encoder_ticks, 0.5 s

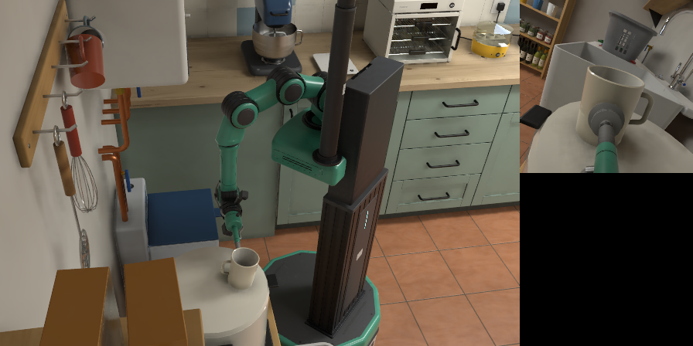R joints -61 69 25 84 -74 -84 151, 30 493 236, -71 70 -9, 58 65 49, 0. Torso joints 761. Camera -643 1402 1419, 44 -66 -61, -82 -58 3
1349,2838,2336,3006,1204,1088,3771,0,761

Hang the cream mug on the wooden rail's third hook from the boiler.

1329,2842,2333,2999,1225,1093,3777,0,761
